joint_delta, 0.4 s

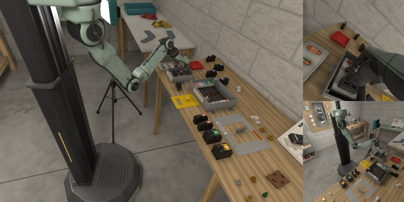R joints -45 25 99 -20 -89 27, 562 409 47, 3 1 -100, 98 21 3, 6, tips 19 38 148, 21 74 150, 8 52 90, -13 48 80. Torso joints 615. Base. Camera 341 -741 735, 1 76 -65, 100 2 4

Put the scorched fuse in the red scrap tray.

R500499496500503501495t500504500i500495500m500500500r500500500 B500500500
